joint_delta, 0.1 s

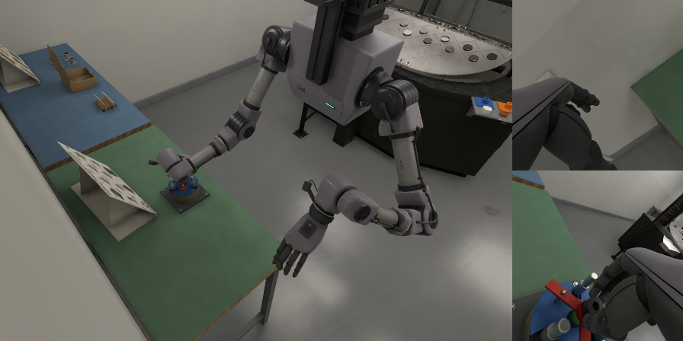R joints 19 5 60 -20 -110 140, 403 -399 144, -2 -1 -100, -81 -59 2, 22, tips 15 27 124, 22 63 126, 5 64 125, -12 43 56, -28 40 51. L joints 9 40 127 -145 92 -157, 441 270 409, 0 0 -100, -100 0 0, 96, tips 15 12 123, 26 -105 124, 5 -106 125, -16 -106 122, -40 -102 103. Torso joints 737. Base. Camera 845 500 1193, -49 -48 -72, -74 67 5

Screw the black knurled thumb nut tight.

R472489533448534415501t499500500i500500501m500501500r500499500l500500500 L499501500501500501500 B500500500
